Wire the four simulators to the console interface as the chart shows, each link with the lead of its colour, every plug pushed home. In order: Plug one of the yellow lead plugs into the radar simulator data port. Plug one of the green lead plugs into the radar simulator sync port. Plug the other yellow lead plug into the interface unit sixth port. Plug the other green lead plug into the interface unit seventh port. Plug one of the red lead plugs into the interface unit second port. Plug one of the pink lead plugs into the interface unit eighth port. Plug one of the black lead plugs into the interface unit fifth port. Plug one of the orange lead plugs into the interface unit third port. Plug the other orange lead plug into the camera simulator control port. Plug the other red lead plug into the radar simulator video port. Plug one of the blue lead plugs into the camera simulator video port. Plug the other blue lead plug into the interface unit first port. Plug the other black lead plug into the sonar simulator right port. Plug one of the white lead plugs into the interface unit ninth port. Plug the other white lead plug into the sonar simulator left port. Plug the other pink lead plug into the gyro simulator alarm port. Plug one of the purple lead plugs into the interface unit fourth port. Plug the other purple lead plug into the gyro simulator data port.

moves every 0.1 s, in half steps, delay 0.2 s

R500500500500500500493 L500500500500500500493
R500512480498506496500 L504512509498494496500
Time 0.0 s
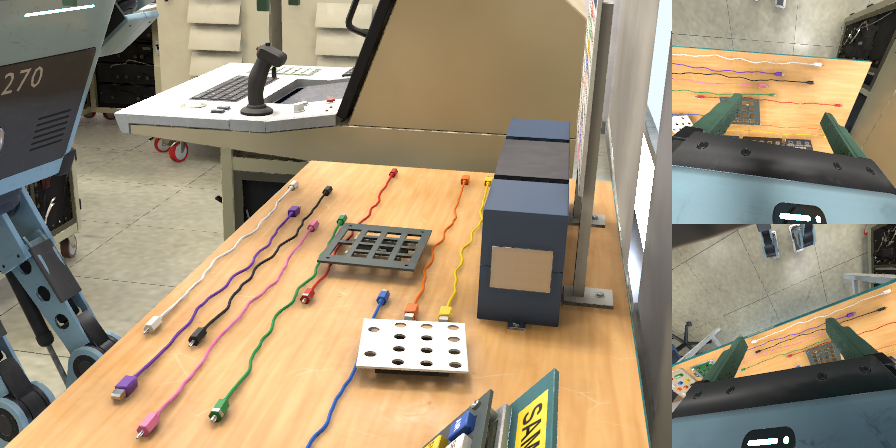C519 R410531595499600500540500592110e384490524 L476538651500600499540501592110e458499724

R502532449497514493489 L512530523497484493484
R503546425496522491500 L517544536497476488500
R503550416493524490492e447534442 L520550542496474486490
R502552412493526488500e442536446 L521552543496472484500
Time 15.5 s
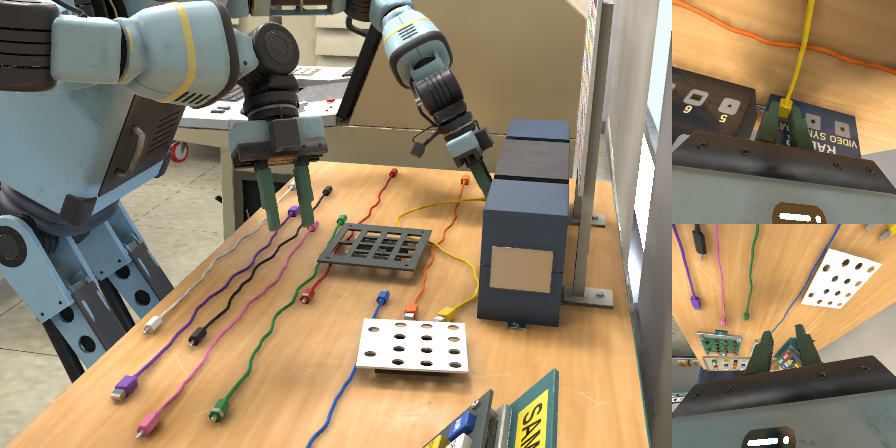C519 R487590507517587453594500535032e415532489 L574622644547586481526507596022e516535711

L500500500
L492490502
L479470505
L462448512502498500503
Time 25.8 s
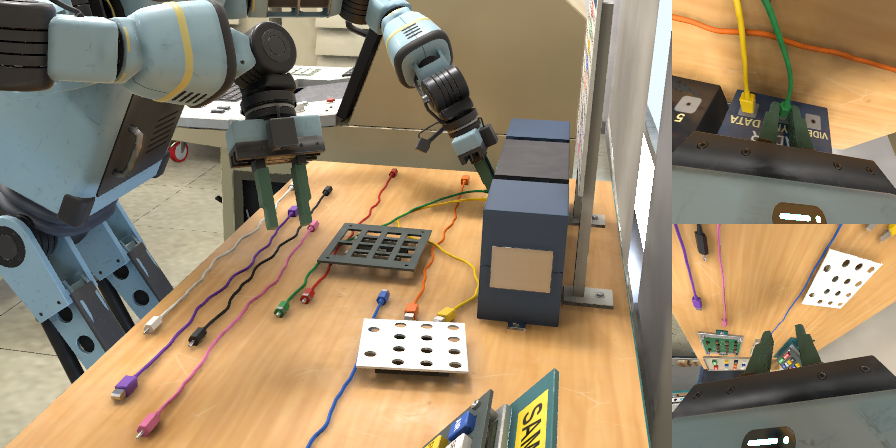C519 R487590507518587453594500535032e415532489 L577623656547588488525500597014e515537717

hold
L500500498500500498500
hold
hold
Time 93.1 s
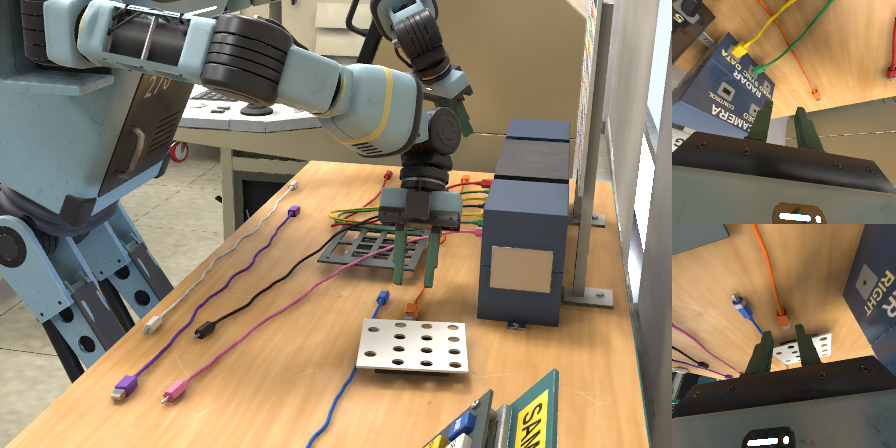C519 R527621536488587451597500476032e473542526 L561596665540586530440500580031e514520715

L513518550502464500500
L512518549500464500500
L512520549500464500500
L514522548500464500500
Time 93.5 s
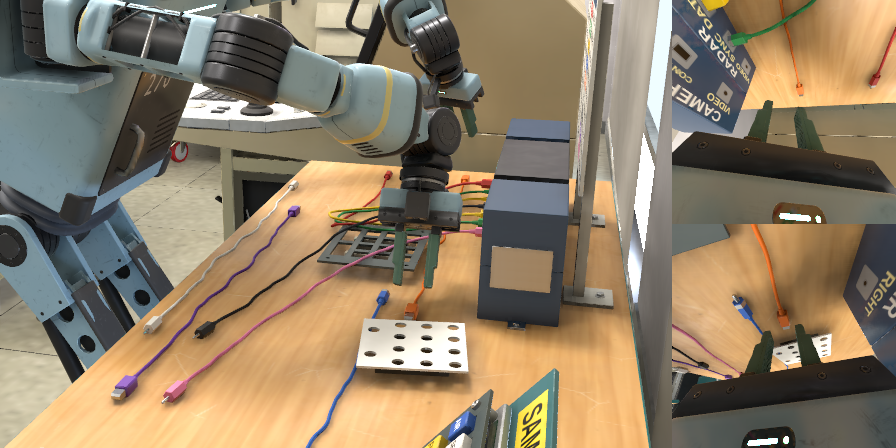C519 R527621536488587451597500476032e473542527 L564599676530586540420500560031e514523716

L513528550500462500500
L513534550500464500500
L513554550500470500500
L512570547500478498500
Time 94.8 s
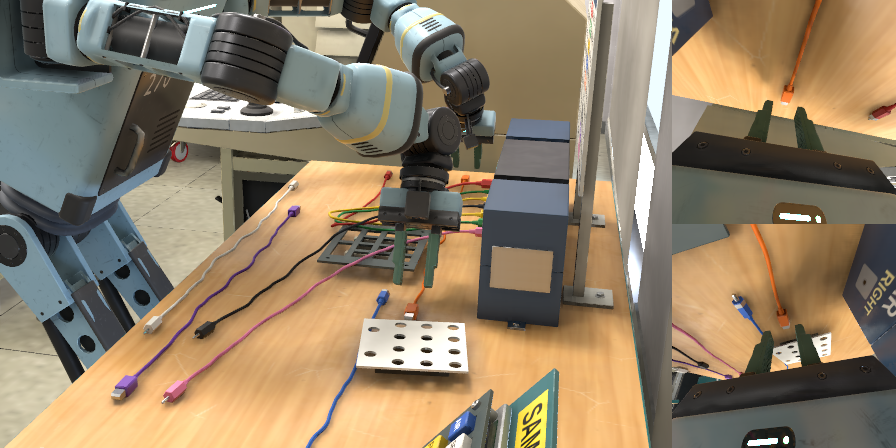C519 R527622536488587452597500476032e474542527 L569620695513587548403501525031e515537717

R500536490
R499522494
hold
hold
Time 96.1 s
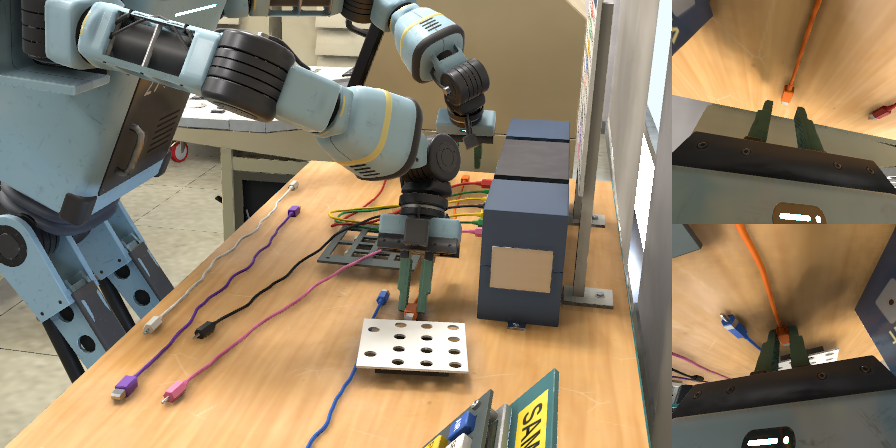C519 R527630534488586451597500475015e474547528 L569620695513587548403501525031e515537717

L499544511e504518491
L500538508500500500500
L499522504
hold
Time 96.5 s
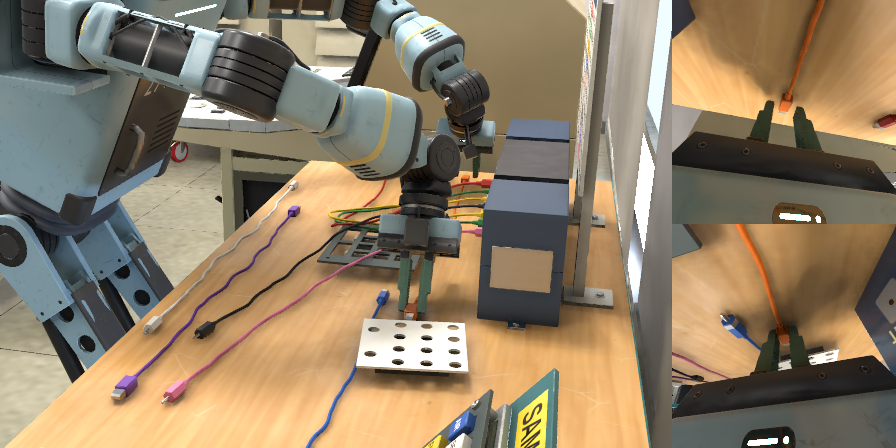C519 R527630534488586451597500476015e474547528 L569628697512586549403500524028e515541715

hold
L500500500500500500471
hold
hold
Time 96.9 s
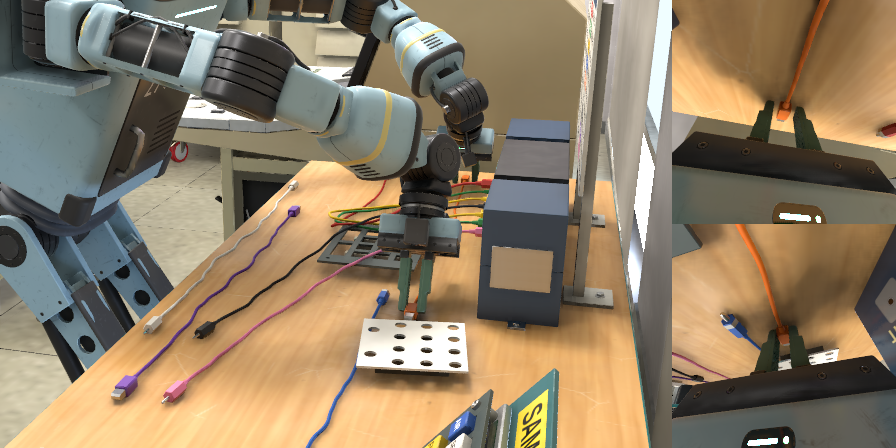C519 R527630534488586451597500475015e474547528 L568629697512586549403500524028e515541715

hold
hold
hold
R502476508 L500478494
R504450516500498500500 L500452484500504500500
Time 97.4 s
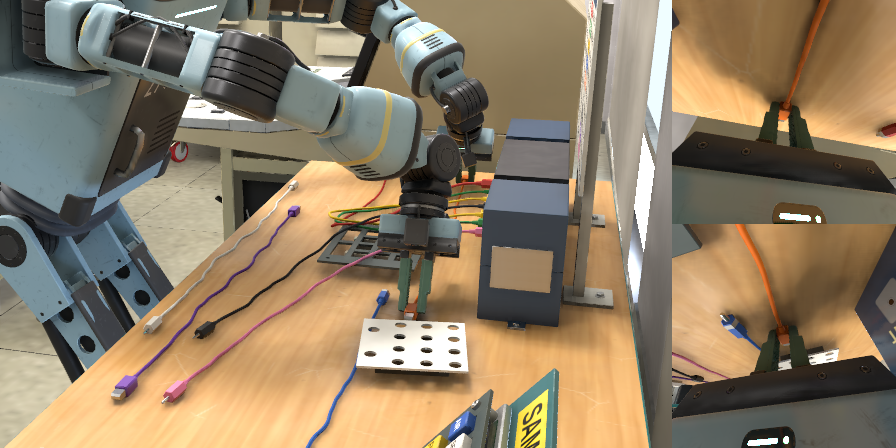C519 R527630534488586451597500475015e474547528 L568629697512586549403500524015e515541715

R507426527500494500500e504452501 L497428472500512500500
R507416537500488500500e505446503 L492418467500518500500
R510416549500478500500e503448505 L489420466500526500500
R507428554500470502500e504454509 L488434468500532502500
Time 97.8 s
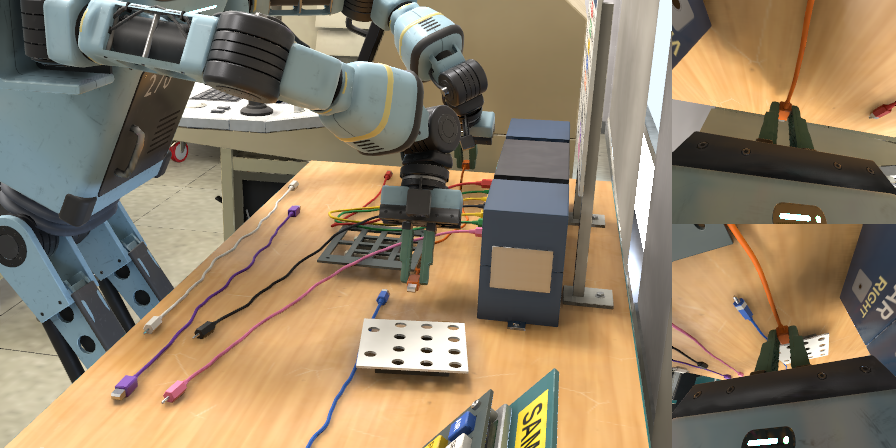C519 R529616539491586451598499481015e474538527 L568615692516587547405500532015e515533717

R506440558500466502500 L488446470500534502500
R506452556500464500500 L486456470500534500500
R507456554500464500500 L487460472500534500500
R507456554500464500500 L487462472500534500500
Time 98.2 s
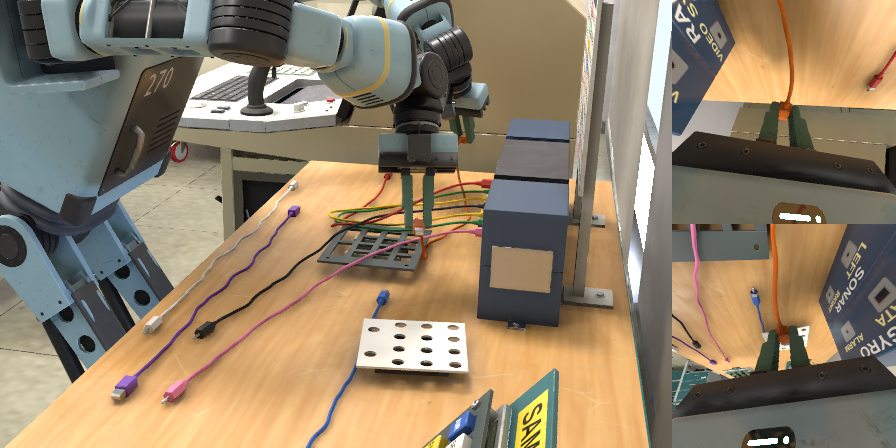C519 R530601553505586450600500509015e475529529 L564602684529586541419500558015e513524721

R507460554500464500500 L487466472500534500500
R507466554500466500500 L489470472500534500500
R509474551500466500500 L491474471500534502500
R511478551500464500500 L490478469500536502500
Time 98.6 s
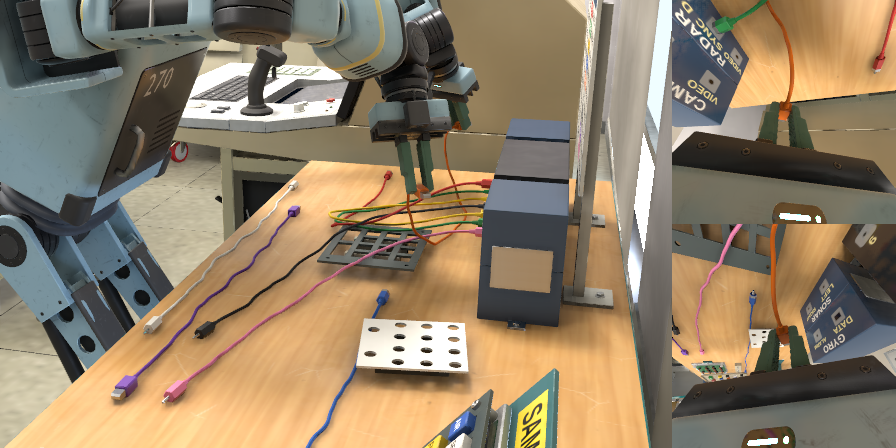C519 R532593563516586452595500532015e476523532 L562595679538586533434500575015e511520724

R511484551500464500500 L490484469500536500500
R511490551500464500500 L490488469500534500500
R512498549500464500500 L492492469500534500500
R514504548500466498500 L494498468498534500500e497494503
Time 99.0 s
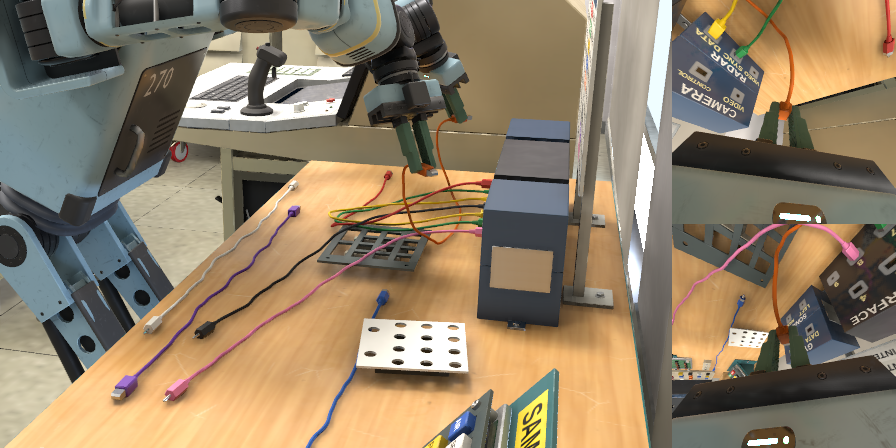C519 R534590575529586459582500557015e477521536 L560591672545586523457499590015e509517726

R514510548500464498500 L494504467498536500500e497492503
R516514548500464500500 L496506466500536500500e499498502
R516518548500464500500 L496510466500534500500
R516522546500466498500 L496514466500534500500
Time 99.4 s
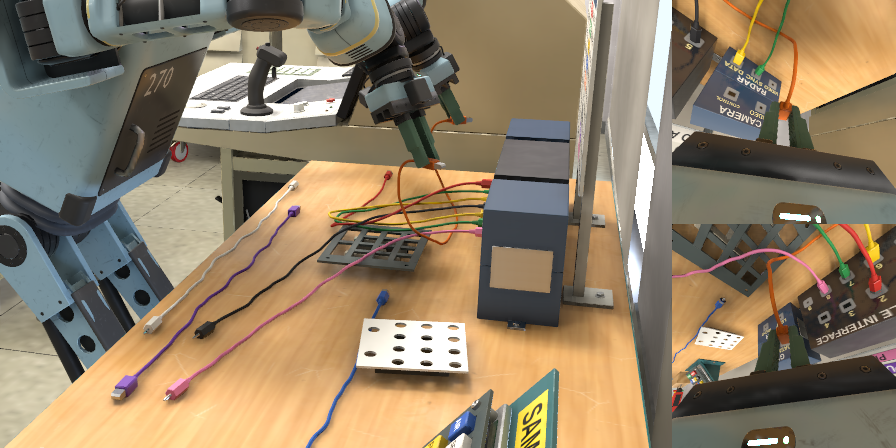C519 R537591585539586468564500577015e479522539 L559591665549586509482499598015e509516727

R518520547500464498500 L498512466500536500500
R518524547500464500500 L498516466500534500500
R529528540502466500500 L508520465498532500500
R539534532501470498500 L522524464500530500500
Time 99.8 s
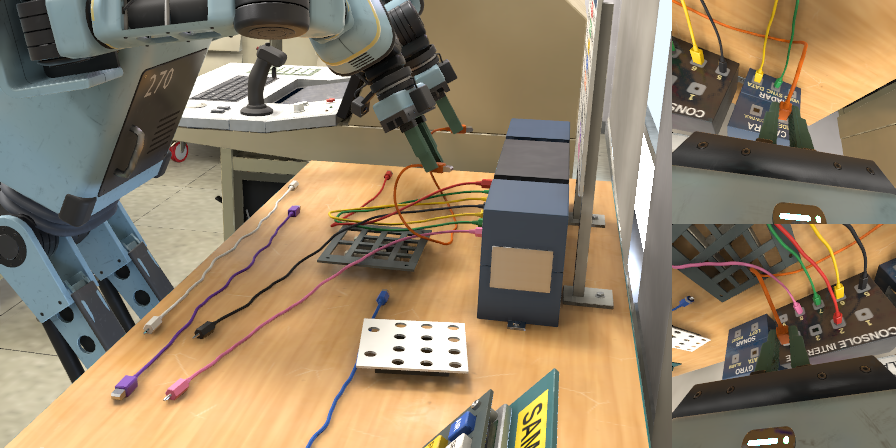C519 R541596596547586479541500591015e481525542 L558595657550586496509499600015e509518726

R547536515500480498500 L536530470500520500500
R551532500500490500500 L546530478500510500500
R548526492 L544526485
R539522490 L537522491
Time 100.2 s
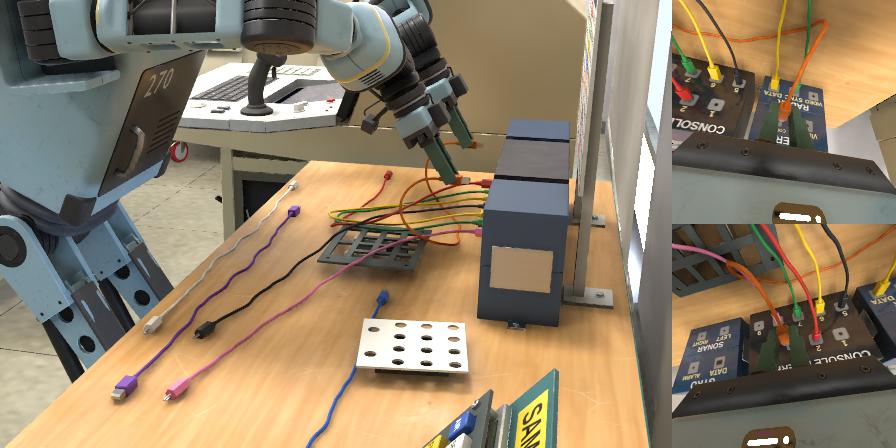C519 R551604600550586487525500597015e483531546 L565601651549587489524499597015e512523721

R521512495 L521512495
R506504499
hold
hold
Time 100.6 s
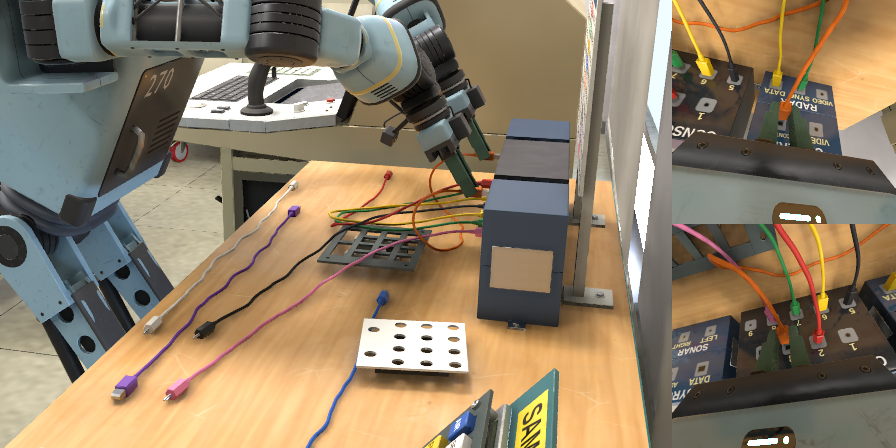C519 R557607598550586488525499597015e483534548 L570604649549587488524499597015e514525718

L504500499498500500500
L508500498
L508498498498500500500
L508498498
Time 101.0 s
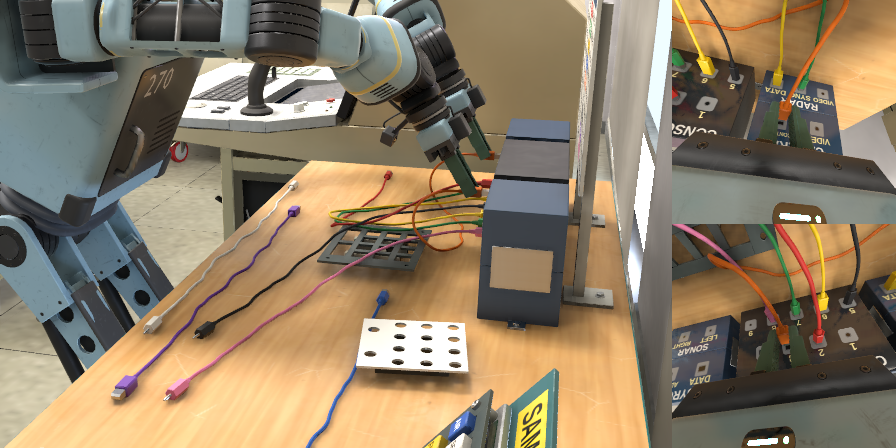C519 R556607598550586488525499597015e483534548 L571604649549587488525500597015e514525718

L510500498
L510500498
L512500497
L514502497e502498491
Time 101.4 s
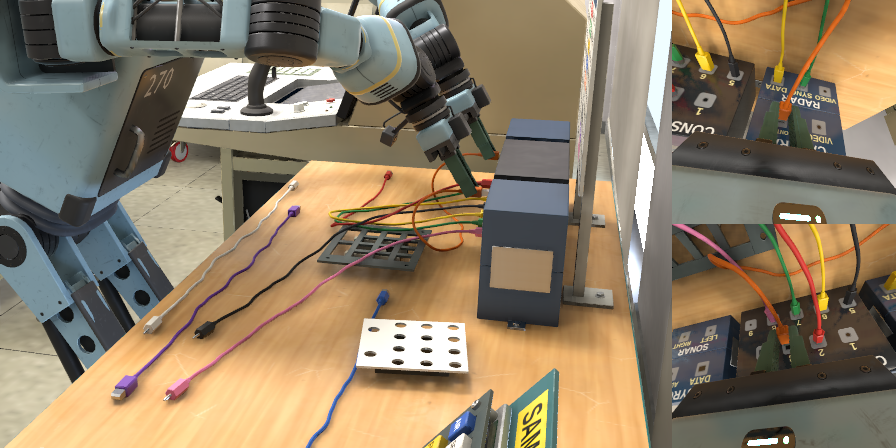C519 R556607598550586488525499597015e483534548 L573603649548587487525500597015e514525717

L517502496e503496487
L519502495
L524502496
L528502495
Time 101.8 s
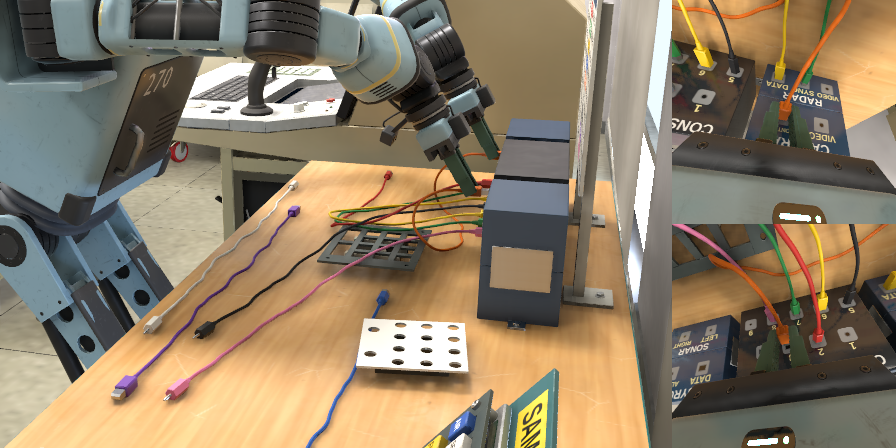C519 R556607598550586488525499597015e483534548 L574603648548587488525500597015e514525715

L522502497
L520502497
L510502500
L500502502
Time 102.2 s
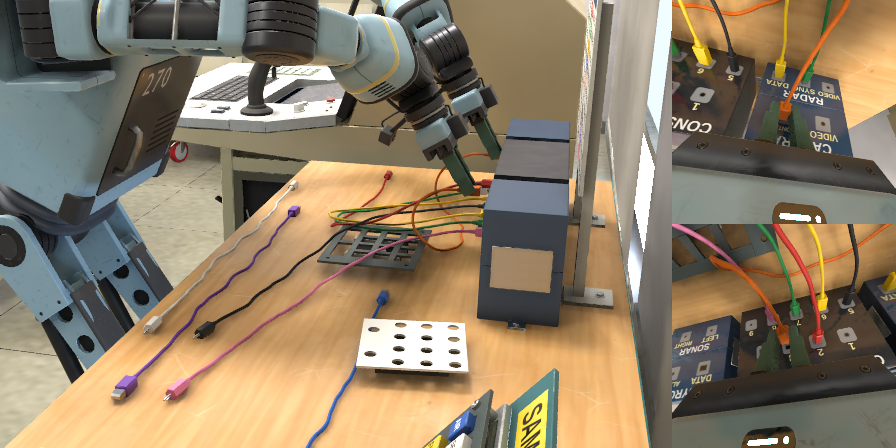C519 R556606598550586487525499597015e483534548 L575603648547587488525500597015e515525715

L498502500
L498502500500500498500
hold
hold
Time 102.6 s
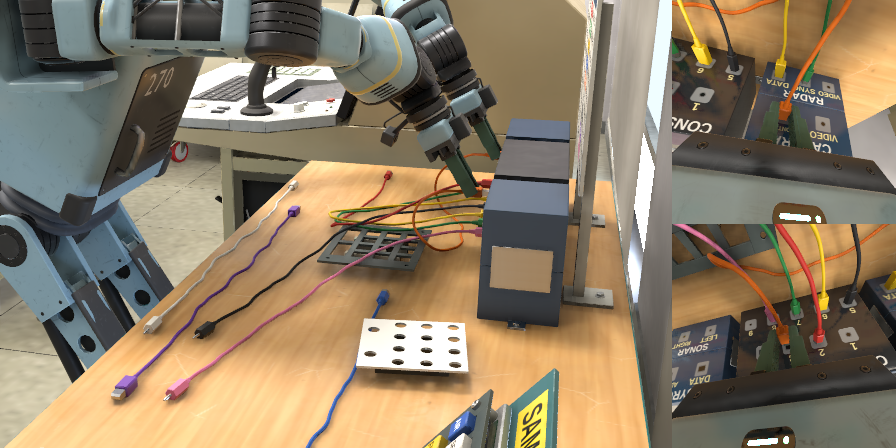C519 R556607598550586488525499597015e483534548 L575603648549586487525500597015e514525716

R506498500500498502500
R510496500501496504500
R510498500
R510500498
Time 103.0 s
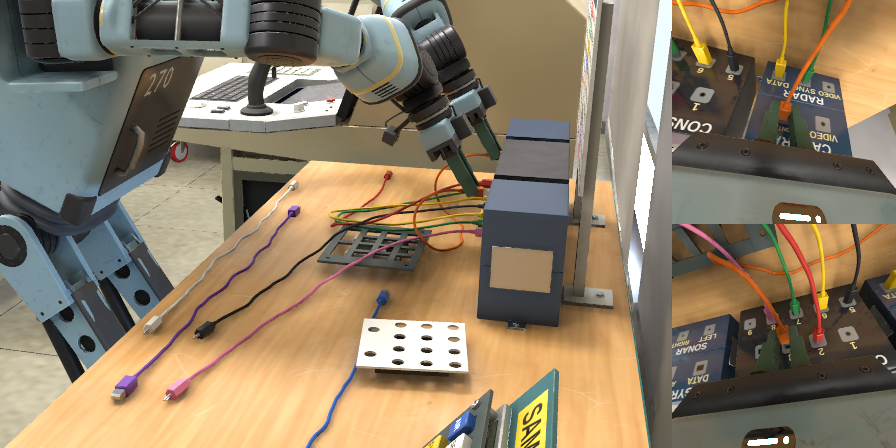C519 R558606598549587489524499597015e483534548 L575603648549586487525501597015e514525716

R508500498
R510500498
R510500498
R512500497
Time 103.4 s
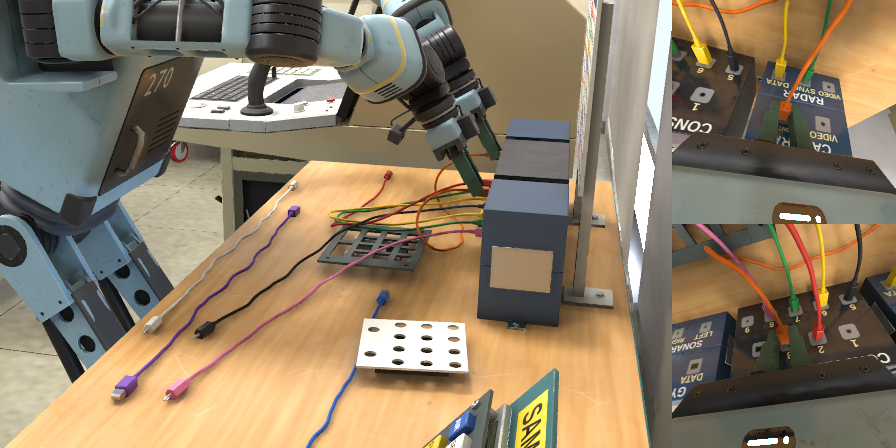C519 R560606598549587489524499597015e484534549 L575603648549586487525501597015e514525716

R517502496
R521502495
R523502492
R527502491
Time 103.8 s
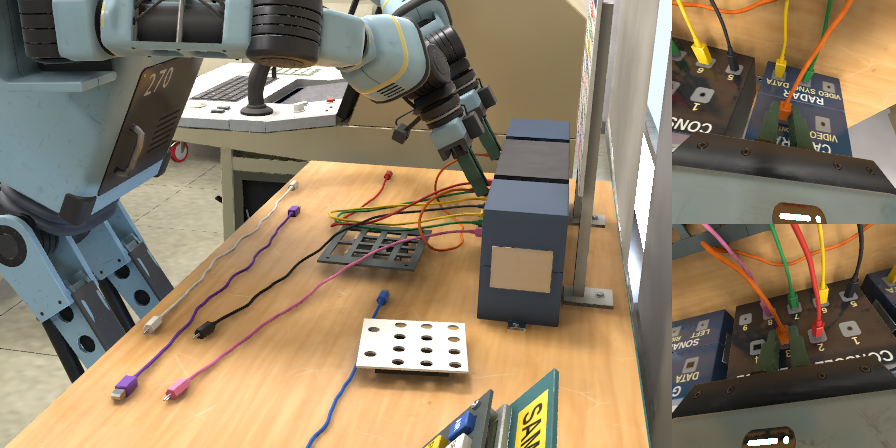C519 R561606597548587489524499597015e484535550 L575603648550586487525500597015e514525716

R521502493
R519502493499500496500
R509502496
R500502498
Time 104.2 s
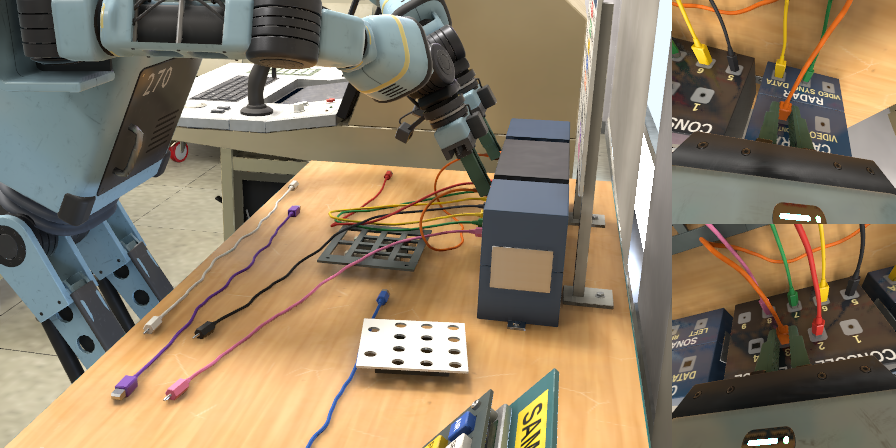C519 R562606597547587489524500597015e484536551 L575603648550586487525500597015e514525716

R498502500
hold
hold
hold
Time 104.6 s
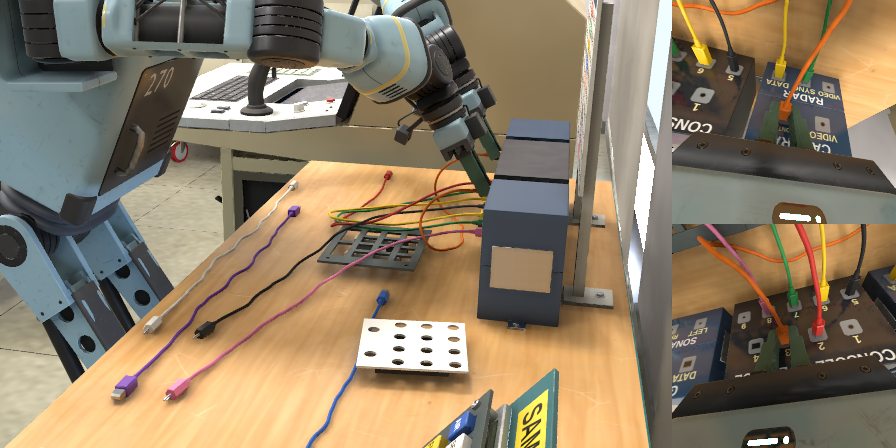C519 R562606597549586489523500597015e484535550 L575603648549586487525501597015e514525716

R498500500500500500511 L500500502500500500511
hold
L500500500
hold
R498498500 L498496499
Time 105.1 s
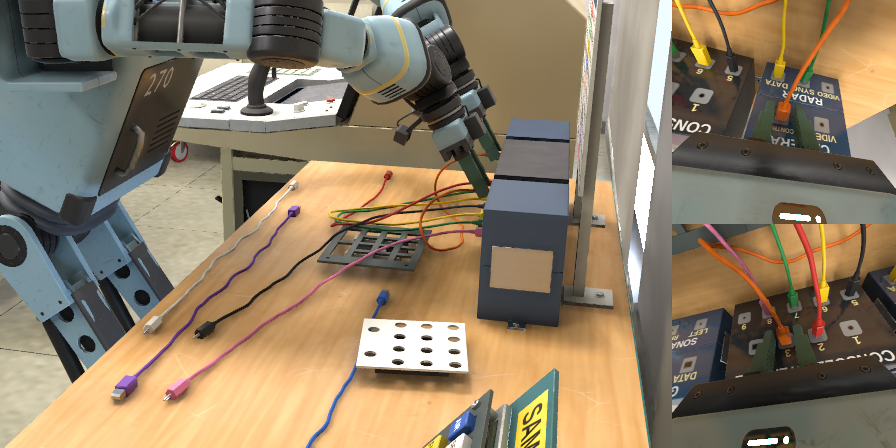C519 R562606597549586489523500597026e484535550 L575604648549586487525501597026e514525716

R486482503 L486480503
R471464507500500500504 L469462510500500500504
R446452514 L446452516
R427454514500504500505e487450474 L427454522500498502500
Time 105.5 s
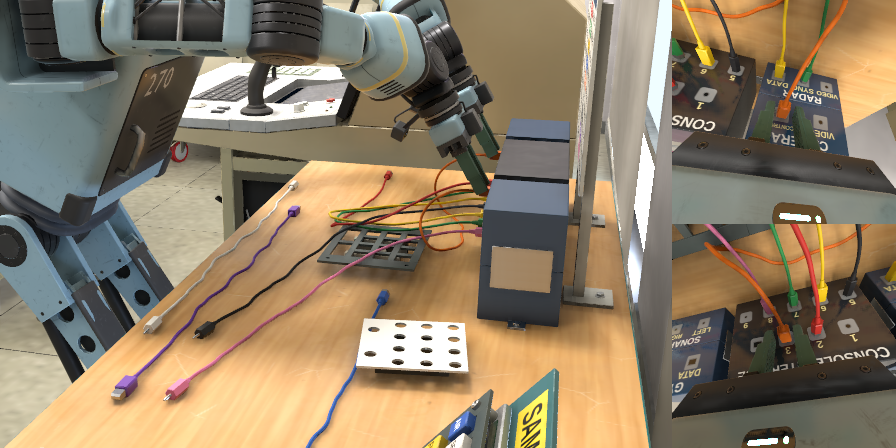C519 R559602598549586489523499597027e483532548 L572599649549586487525501597029e513523719

R419462491500510500500 L426466533500486502500
R418476459499518502500e489478474 L436482541502472501500e483478529
R427488432500522502500e470478439 L452494541502466501500e488486517
R437494415502524500500 L467502539500464500503e494494508
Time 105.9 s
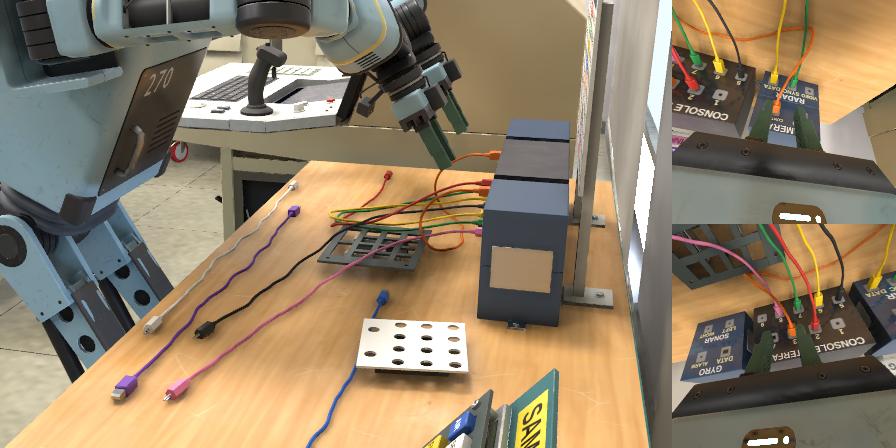C519 R541594596548586484531500595032e479523540 L556592656550586492515500599030e508517728

R442498407500528502500 L475508539500462500500
R446494408500528502500 L479504538500464500500
R446500406500528502500 L477508539500464502500
R448498406498526500500 L478506536500464502500
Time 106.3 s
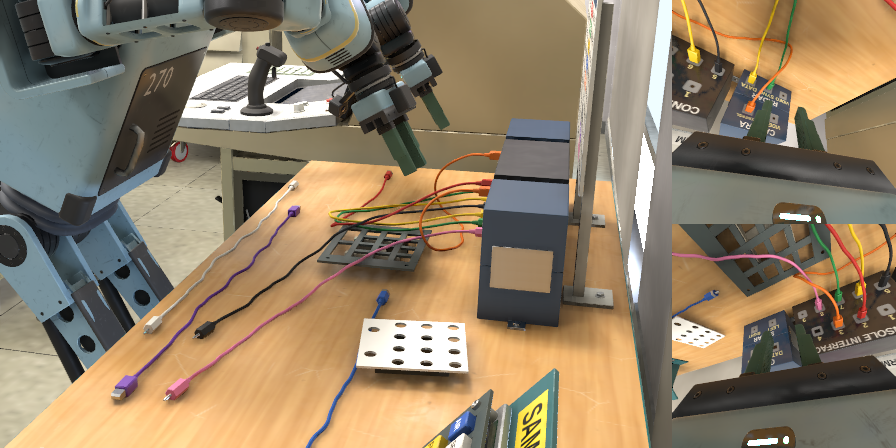C519 R527593574544587475551499586032e471520525 L549593665550586508484501599033e507517730

R446496408498526500500 L478504536500464500500
R446496408500528502500 L477506539500464500500
R446498408500528502500e438496443 L476508537500464500500
R446498408498526500500e437498448 L476510537502464500500
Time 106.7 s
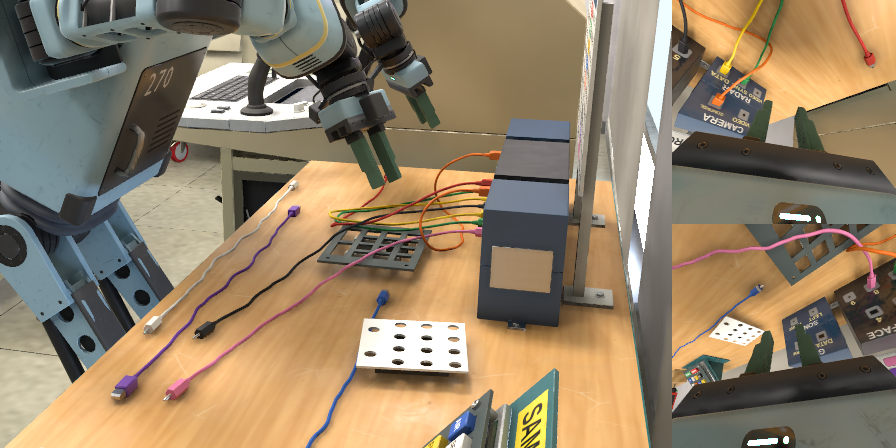C519 R516592557538587468565499576032e458520511 L545594673546587519461501592033e506518732

R446496408498526500500e432504449 L479512538502464500500
R446494408500528500500e426508451 L478512536500464500500
R446498408500528500500e421508456 L478514536500464502500e500502502
R446498408500526502500 L476516537500464502500e500508508
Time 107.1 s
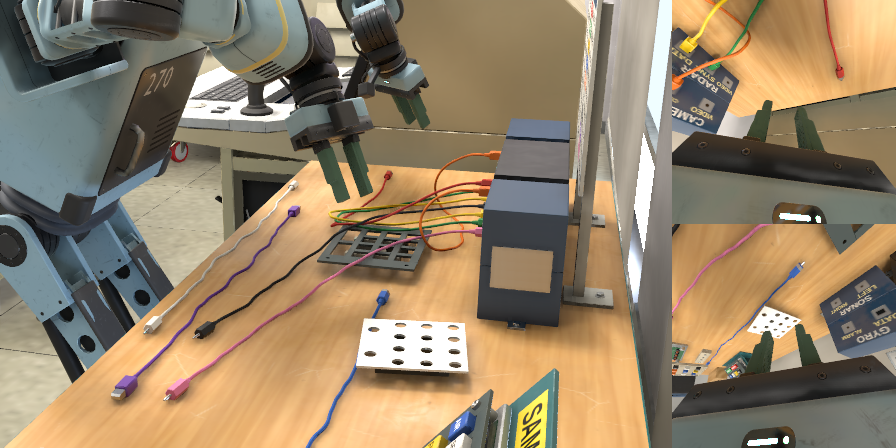C519 R504591536531586461579499561032e442520499 L540596681539586531437501578033e506519733

R446496408500526502500 L479516538500464500500e499514511
R447496412500526500500 L477518539500464500500e497514511
R453496419498524500500 L476520537500464500500
R458498430498520500500 L478524536500464500500
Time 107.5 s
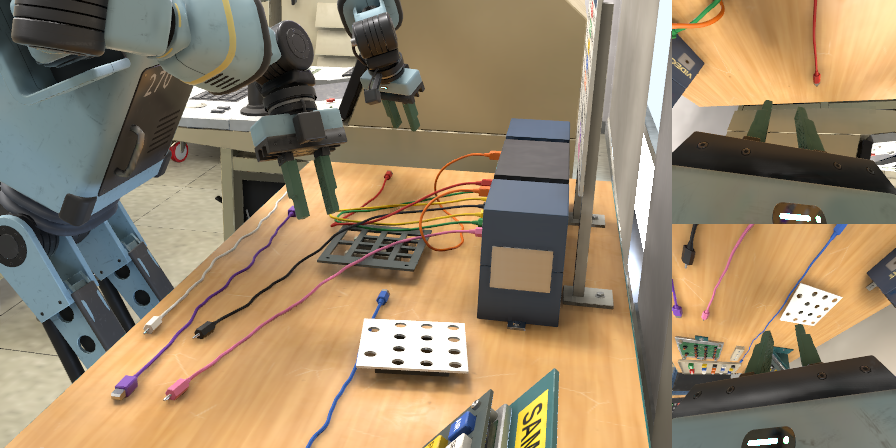C519 R491590514522587455591499542032e423524491 L534600690527587542416500554033e505521735

R475498459500512500500 L479530538500464500500
L479536540500466500500
L485554541500472500500
L491570537500478500500e494548518
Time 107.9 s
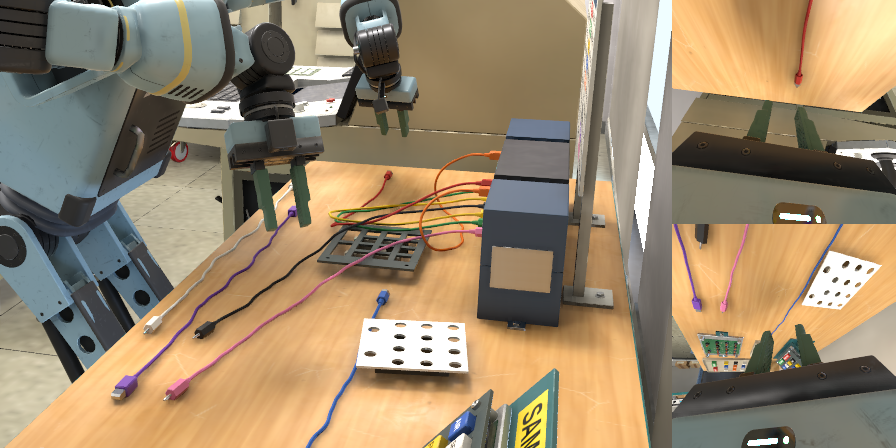C519 R487590507518587454594499535032e414527489 L530608699515587547405500530033e504526739

L495566528500488500500e495548514
L500550516
L501526506500500500500
L500508500
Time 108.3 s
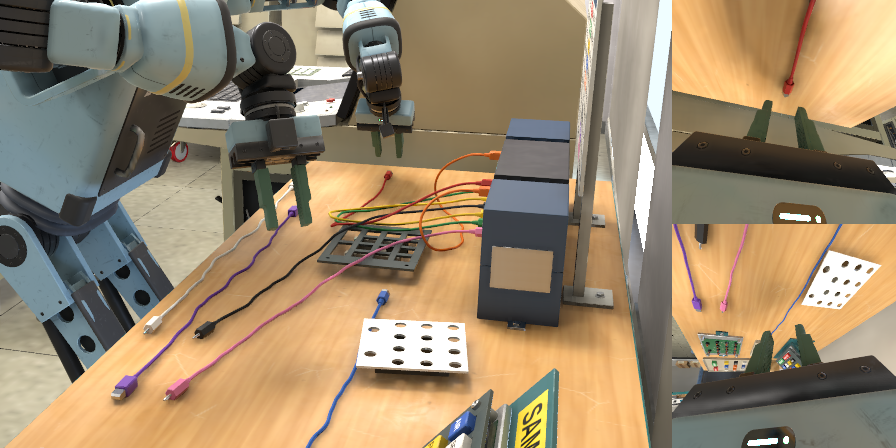C519 R487590507518587454594499535032e415527489 L529620704511587549403500523033e504534741

hold
L500500500
L500502500500500500497
L500518502
L500534506
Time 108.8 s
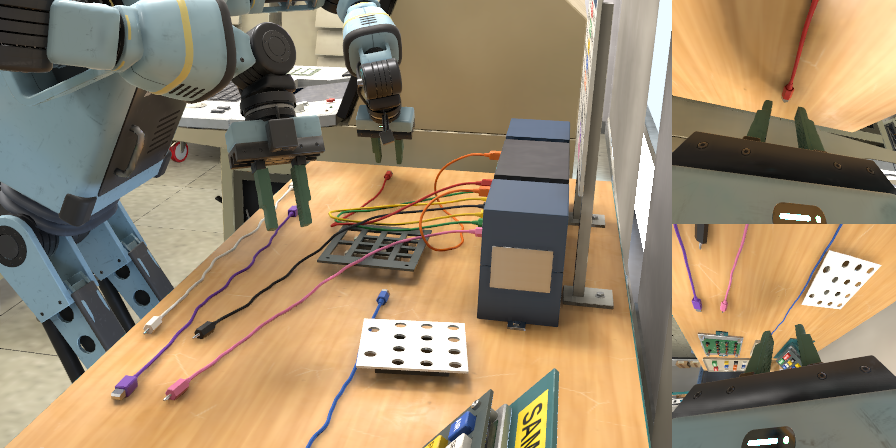C519 R487590507518587454594499535032e415527489 L529621704511587549403500523030e504535741

L498540507e500526500
L498536507
L499522504500498500500
L500506500500500500497
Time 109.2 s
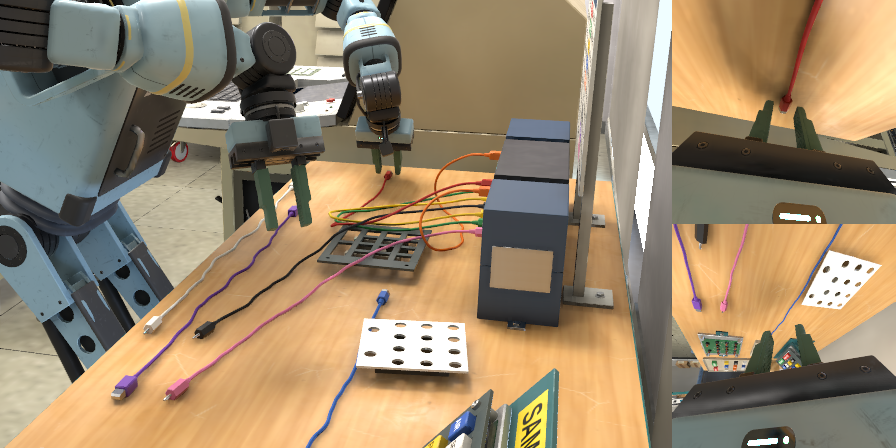C519 R487590507518587454594499535032e415527489 L529629706511587549403500523030e504540740

hold
L500500500500500500473
hold
hold
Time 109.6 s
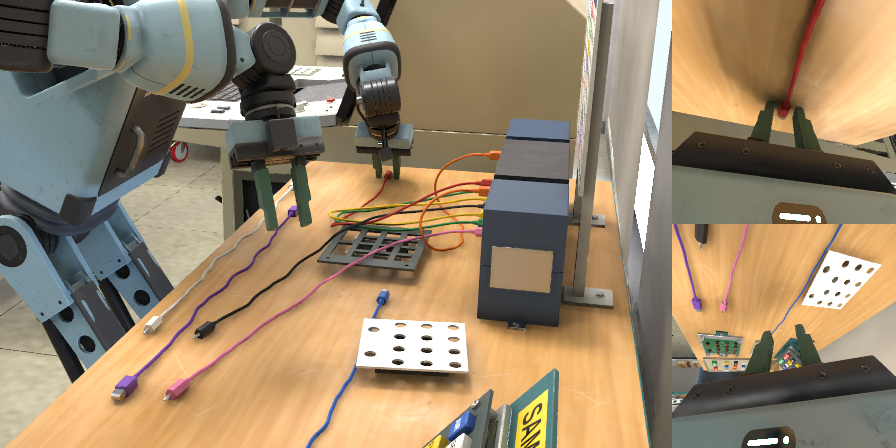C519 R487590507518587454594499535032e415527489 L529630706511587549403500522015e504540740

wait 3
L502476500
L503448497500504500500
L512432489500514500500
L518434483500526500500
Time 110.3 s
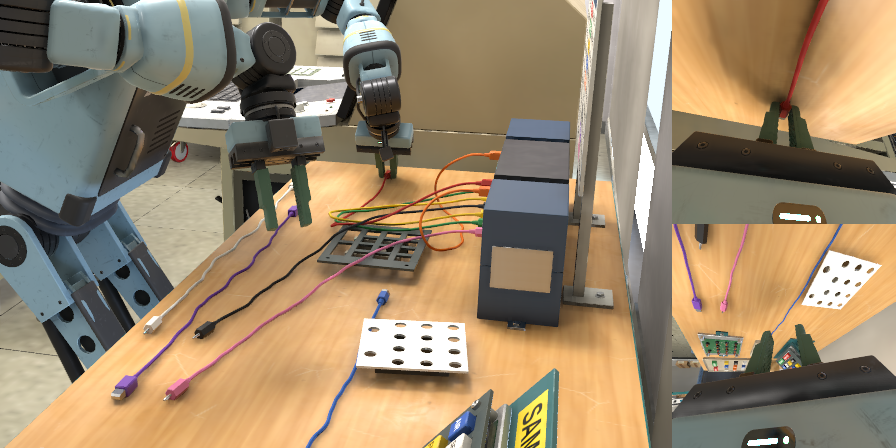C519 R487590507518587454594500535032e415527489 L529626705511587549403500523014e503538741

L525450477500532500500
L527470477500534500500
L527482475502536500500
L527486475502538500500e504484493
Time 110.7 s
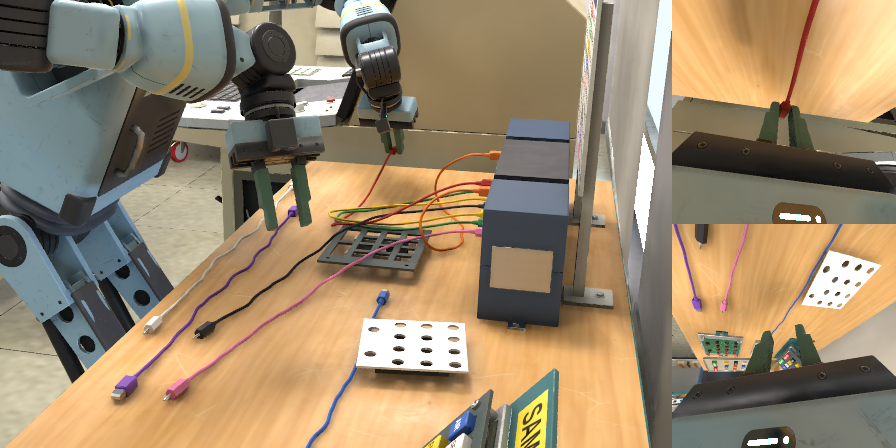C519 R487590507518587454594499535032e415527489 L533614701521587545409500542014e502533742

L529486474500538500500
L529486476498536500500
L527486477500536500500
L527486475500536500500
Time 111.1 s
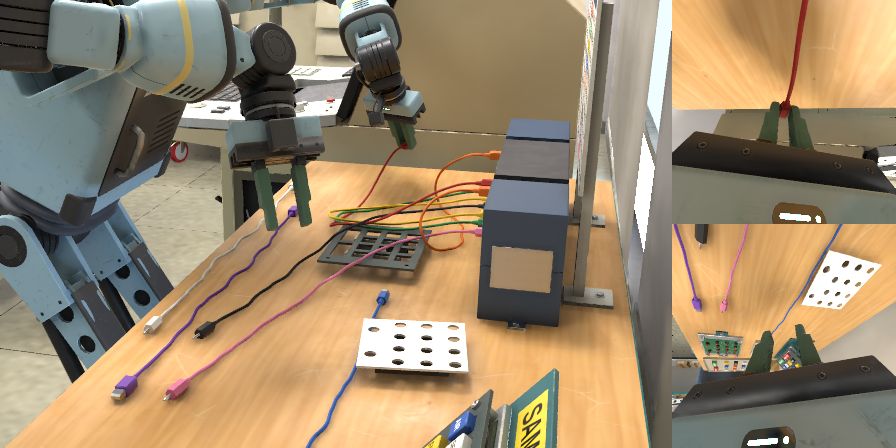C519 R487590507518587454594499535032e415527489 L539610696533587538425500566014e503530741

L529486474500536500500
L529484476500536500500
L527484477500536500500
L527486475500536500500
